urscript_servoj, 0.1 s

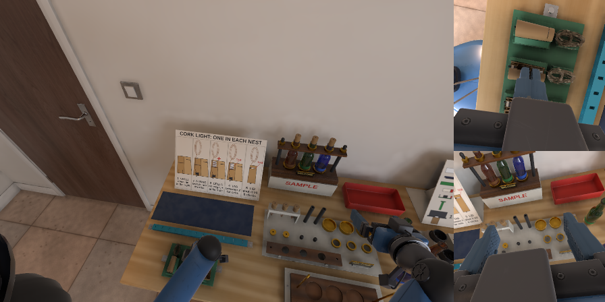R joints 31 -12 145 25 -83 -22, 452 -328 383, 82 0 -57, 0 -100 0, 94. L joints -22 -12 99 -21 -96 112, 334 198 62, -1 39 -92, 100 1 -1, 3. Torso joints 822. Base. Camera 108 15 946, 67 12 -73, 18 -98 0
servoj([0.5343, -0.2024, 2.5255, 0.4340, -1.4481, -0.3828]) # right
rq_move(0) # right
servoj([-0.3908, -0.2077, 1.7241, -0.3687, -1.6776, 1.9569]) # left
rq_move(247) # left
set_torso([0.822])
set_base([0.000, 0.000, 0.0000])

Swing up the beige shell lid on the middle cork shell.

servoj([-0.2823, -0.2422, 1.7801, -0.2674, -1.6186, 1.8527]) # left
rq_move(237) # left
